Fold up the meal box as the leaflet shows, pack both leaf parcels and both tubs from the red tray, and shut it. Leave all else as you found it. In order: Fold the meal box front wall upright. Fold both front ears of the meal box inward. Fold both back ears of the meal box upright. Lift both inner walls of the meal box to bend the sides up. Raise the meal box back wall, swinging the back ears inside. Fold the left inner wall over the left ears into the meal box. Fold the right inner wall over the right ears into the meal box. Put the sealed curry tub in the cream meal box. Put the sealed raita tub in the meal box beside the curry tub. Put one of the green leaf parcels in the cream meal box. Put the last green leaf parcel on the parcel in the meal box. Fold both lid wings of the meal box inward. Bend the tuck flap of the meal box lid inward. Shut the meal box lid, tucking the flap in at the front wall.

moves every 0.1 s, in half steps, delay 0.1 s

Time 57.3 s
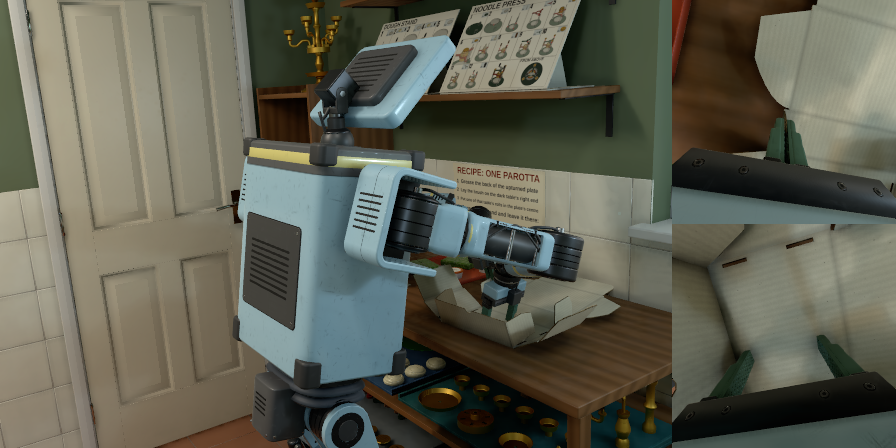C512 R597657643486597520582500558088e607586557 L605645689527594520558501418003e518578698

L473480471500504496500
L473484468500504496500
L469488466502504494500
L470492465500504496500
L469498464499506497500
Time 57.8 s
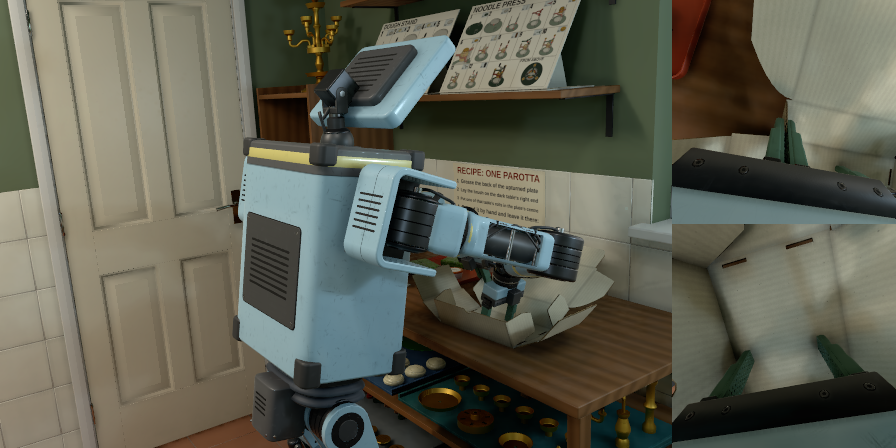C512 R596657643485597520581500558088e607586557 L598641684536589527559501419003e512577703

L467506462497506501500
L465512461
L465520461
L467526462e493506503
L469534464e496508502
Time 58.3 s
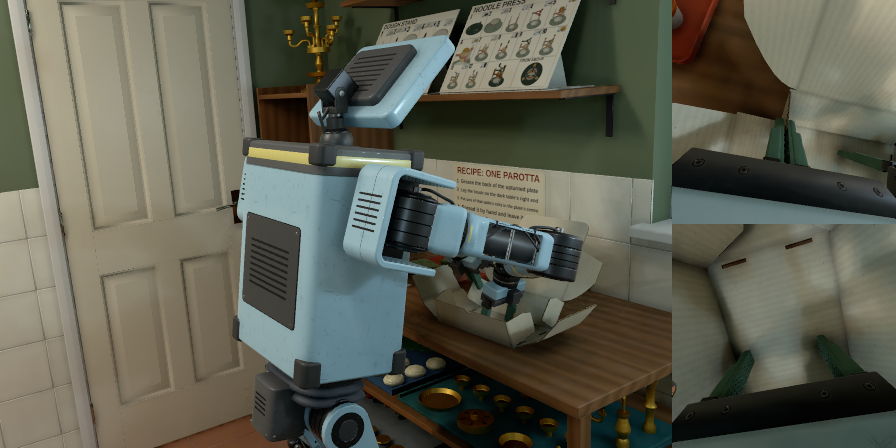C512 R596657643485597520581500558088e606586557 L591642679540587529559500419003e508579705

L471538467495508508500
L479534473
hold
hold
hold
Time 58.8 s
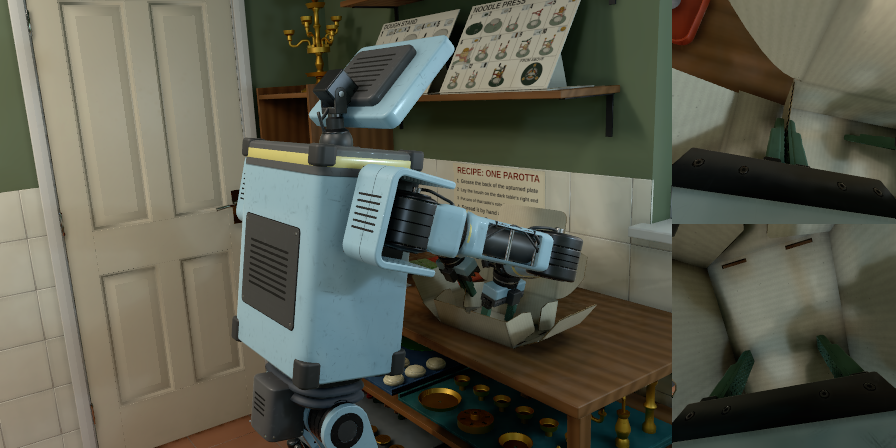C512 R596657643485597520581500558088e607586557 L587645676539587529558500419002e507580706

R507484497e508484495
R507442497498504499506e514462492
R506404502498502496500e517444499 L499516490496504507500
R503398499491500492507e511438509
R504404493486500491500e508438514
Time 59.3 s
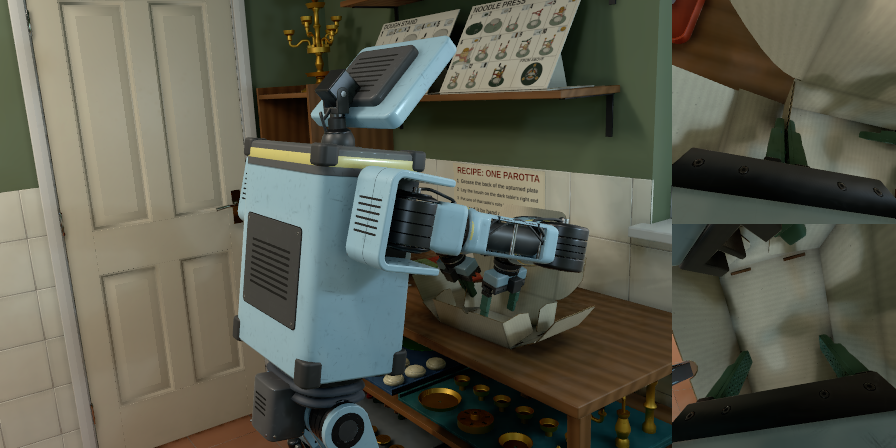C512 R597644643488598519582499557100e610576557 L587645675538588528558500418002e507580706

R511408486484498492508
R529434462484496492500
R547460437485496490500
R560484420485498490500
R562504421485498493500e515484446
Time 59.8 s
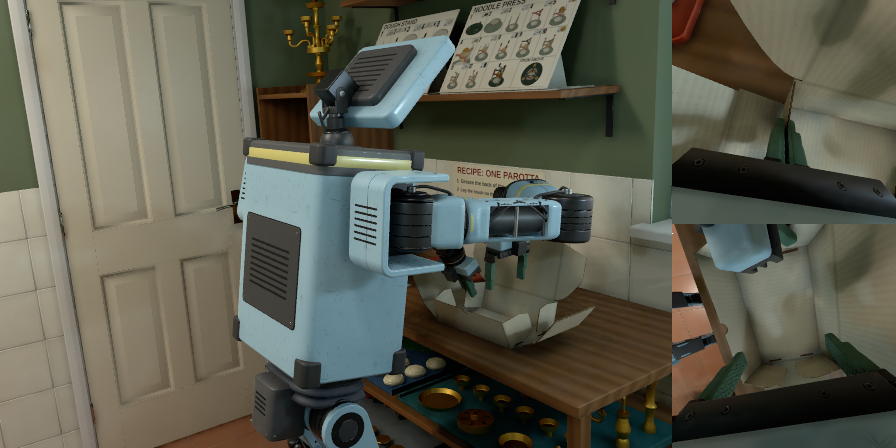C512 R605625633497600505581500559109e613565552 L587645675539588527558500418002e507580706

R551534435490500496500
R537554453
R520544472
hold
R502504501
